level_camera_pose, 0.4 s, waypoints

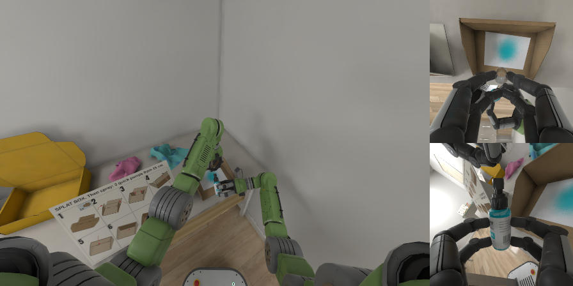R 10 683 360, -97 24 -6, 14 73 67, 27, tips 18 -23 130, 18 20 130, -18 21 130, -18 -23 130. L -11 606 445, 0 100 0, 85 0 52, 13, tips 18 15 145, 18 -15 146, -18 -2 144, -18 7 145. Base. Camera 779, 0 70 72, 100 0 0
R503671340403524494514573567027t500500500i500500500m500500500r500500500 L497651361500600500585500552013t500500500i500500500m500500500r500500500 B500500500

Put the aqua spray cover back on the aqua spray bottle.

R502669341402518500510556582013t500519488i500471479m500471480r500531479 L498641360500600500585500552000t500469481i501546466m500541465r500456464
